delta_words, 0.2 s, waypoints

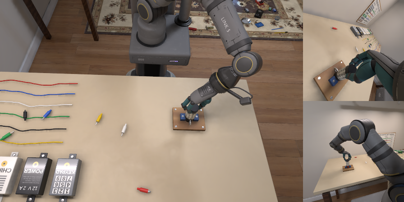R 157 573 286, -1 100 -1, -97 -1 -23, 23, tips 12 21 104, 20 55 105, 5 59 105. Base. Camera 677, 2 88 48, 100 -2 0

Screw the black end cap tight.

R left 1 up 1 away 3 cw 1 open 4t500497500i500503500m500502500 B500500500
